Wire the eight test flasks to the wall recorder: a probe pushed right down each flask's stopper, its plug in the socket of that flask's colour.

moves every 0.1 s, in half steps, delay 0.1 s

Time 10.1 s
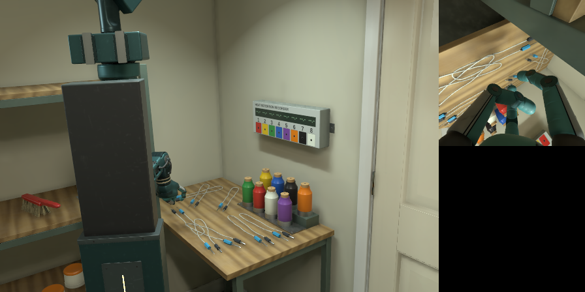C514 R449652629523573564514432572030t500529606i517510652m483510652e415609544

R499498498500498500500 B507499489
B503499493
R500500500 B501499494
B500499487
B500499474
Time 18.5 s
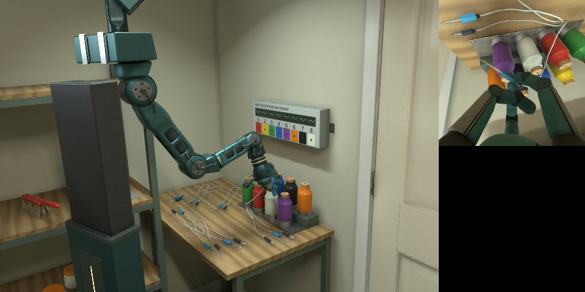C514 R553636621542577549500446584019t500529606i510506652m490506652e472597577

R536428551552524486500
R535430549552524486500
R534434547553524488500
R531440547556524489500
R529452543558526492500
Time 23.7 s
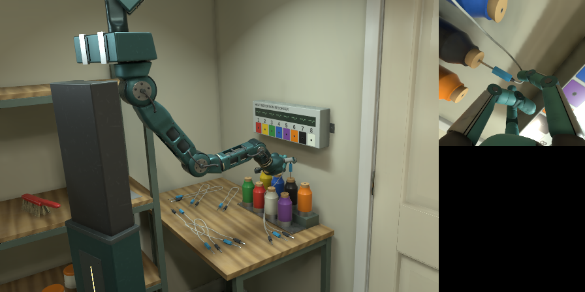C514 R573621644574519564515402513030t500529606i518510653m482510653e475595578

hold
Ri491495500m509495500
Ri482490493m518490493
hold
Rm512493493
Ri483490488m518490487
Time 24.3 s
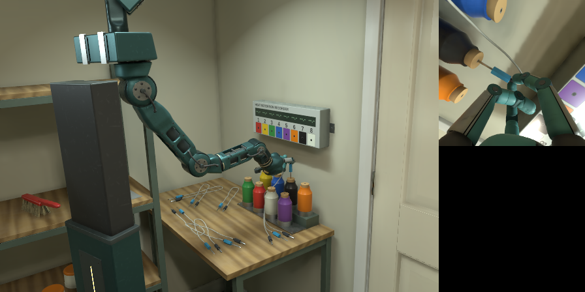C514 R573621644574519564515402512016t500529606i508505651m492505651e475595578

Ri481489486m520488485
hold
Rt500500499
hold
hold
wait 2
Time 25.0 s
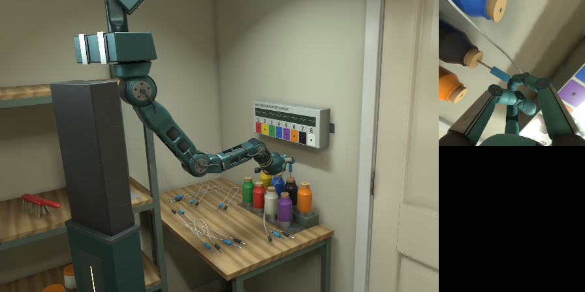C514 R573620644574519564515402512014t500529605i508504650m493504650e475595578

R500510500
R500520500
R500526500
R500530500
R500530500
R497538499
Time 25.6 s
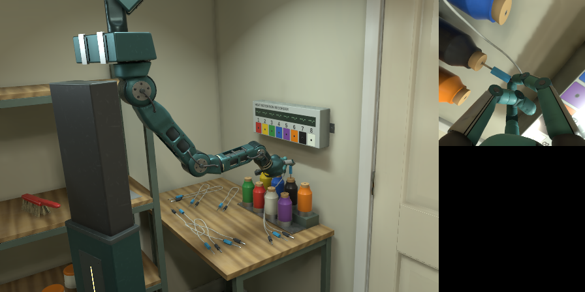C514 R574623644575518564513402512015t500529606i508505650m492504650e475595578

R497542499
R497548499
R498552501t500500501
R501548502
R501542502
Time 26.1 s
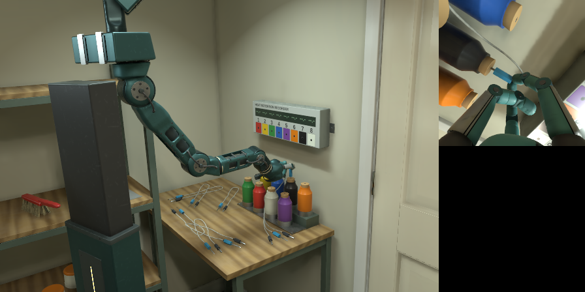C514 R574629643575517564513402511015t500529606i508505650m492505650e475595578

R497544499
R498538501
R499538503
hold
hold
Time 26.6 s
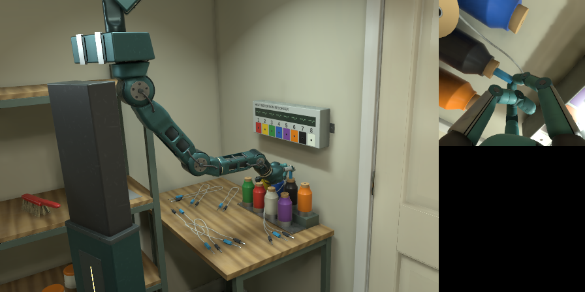C514 R574630643575516564512401510015t500529606i509505650m492505650e476595578

R499516503
R499500503
R499496503
hold
hold
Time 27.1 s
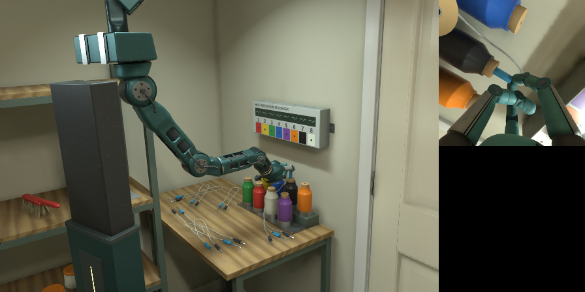C514 R573629643575519564515402512015t500529606i508505650m493504650e475596578

Ri498499496m503498496
R502500503i511506499m489506499
Ri511506499m489506499
Ri511506498m489506498
Rt500500499i507504502m492505502
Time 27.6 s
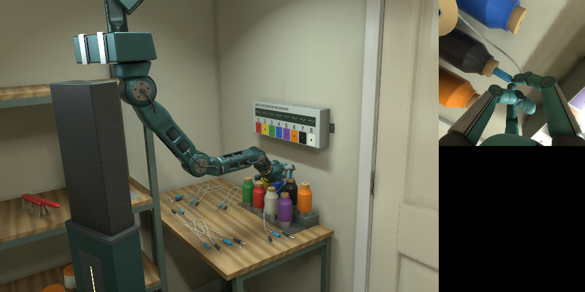C514 R573629644574519564515402513025t500529606i515509648m486508648e475595578

Ri502501504m497502504
Ri499500505m500500505
Rt500500501
hold
hold
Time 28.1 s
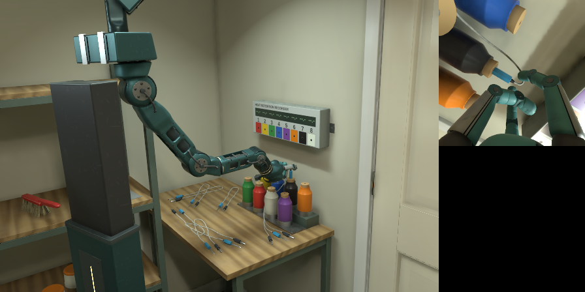C514 R573629644574519564515402512030t500529606i518510652m482511652e475595578

hold
hold
R486496487
R472494475
R455492461
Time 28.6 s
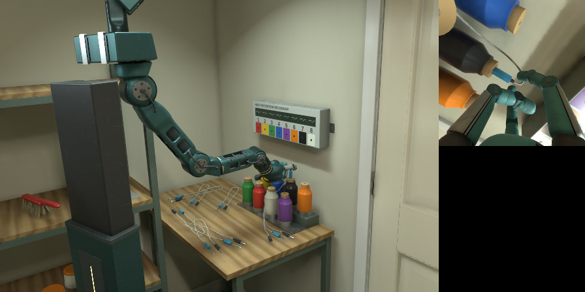C514 R572629642574519564515402513030t500529607i517510652m482510652e472598576

R440492451
R424498444501502497500
R416504442499500498500
R427504452487494498500
R445500465475486496500
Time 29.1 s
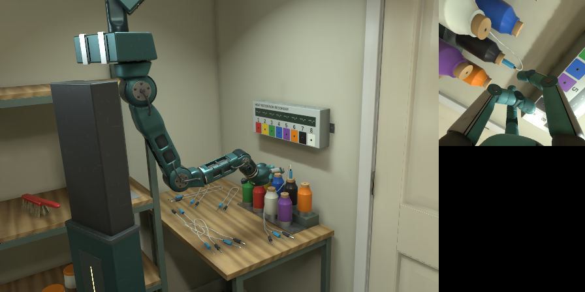C514 R553628628574520564515402514030t500529607i517510652m482510652e452607565

R470504476459476496500
R490510483445472497500
R500516484441470497500
R503520485440470500500
R504522484440470504500
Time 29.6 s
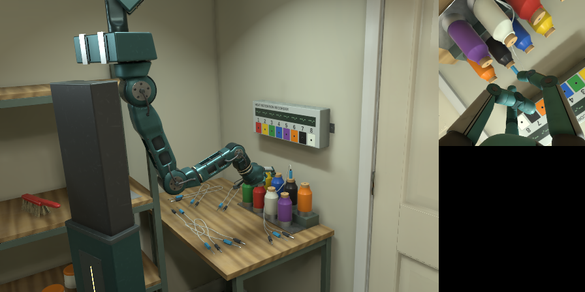C514 R547631622560547565503418557030t500529607i517510652m482510652e457606567

R503522482438472505500
R505522481439472507500
R506520483440472509500
R508518482439474510500
R505518481439474510500
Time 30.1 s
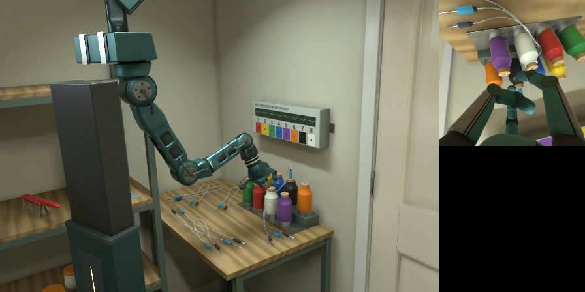C514 R547638616541581542487460591030t500529607i517510652m482510652e468599577

R503516482440472511500
R502514480440472511500
R502510480440472511500
R502510480442472512500
R501508481449474511500
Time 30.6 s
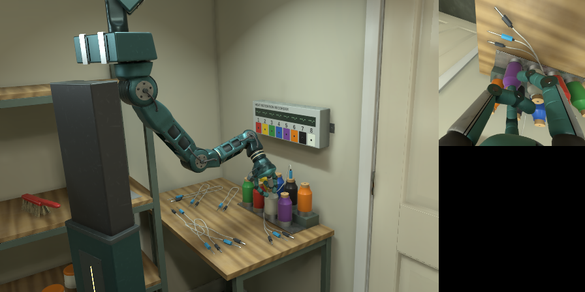C514 R548642610525597499464510593030t500529607i517510652m482510652e475591588

R499506482458478510500
R498504488467482507500
R498502492478488506500
R497502495488494502500
hold
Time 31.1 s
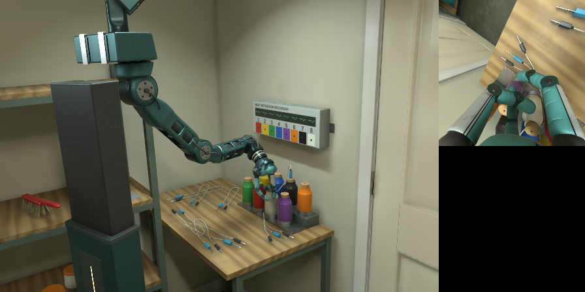C514 R547643605519594472448534578029t500529607i517510652m482510652e477587593

hold
hold
R500504500
R500514500e499516498
R500530500e499534498
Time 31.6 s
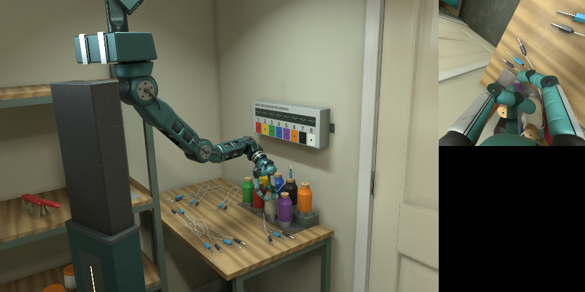C514 R547645605520594471447535578030t500529607i517510652m482510652e477588593

R500546500e500544500
R503554501e503542501
R503550501e502542499
R500544500e499544498
R498544501e499544498
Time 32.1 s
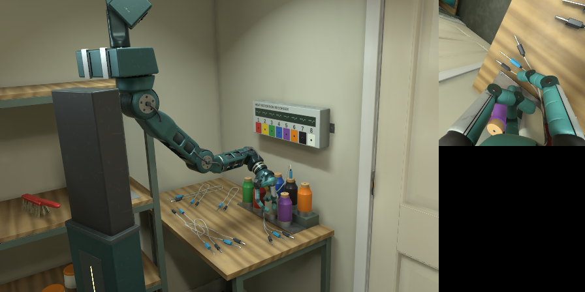C514 R548658605519594471447535578030t500529607i517510652m482510652e477600593

R498544501e499544498
R500540500e499544498
R500532500e498546497
R500518500e498532497
hold
